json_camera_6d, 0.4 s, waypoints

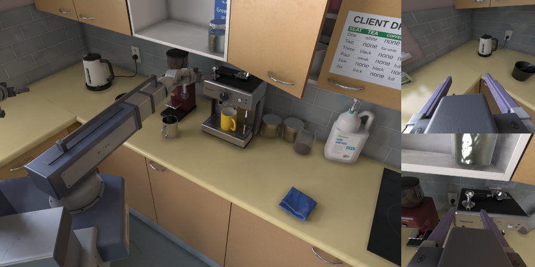R 22 -270 1260, 52 -22 83, 83 36 -42, 60. L -812 -187 1199, -18 -21 96, 98 -13 15, 80. Camera 1906, 0 -76 -65
{"right": {"position": [0.022, -0.270, 1.260], "rotation": [0.203, -0.909, -0.365, 0.832, 0.356, -0.425], "gripper": 0.060}, "left": {"position": [-0.812, -0.187, 1.199], "rotation": [-0.092, -0.969, -0.231, 0.980, -0.129, 0.151], "gripper": 0.080}}

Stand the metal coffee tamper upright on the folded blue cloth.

{"right": {"position": [0.070, -0.312, 1.313], "rotation": [0.203, -0.910, -0.361, 0.837, 0.353, -0.418], "gripper": 0.060}, "left": {"position": [-0.812, -0.187, 1.199], "rotation": [-0.092, -0.968, -0.232, 0.980, -0.129, 0.151], "gripper": 0.080}}
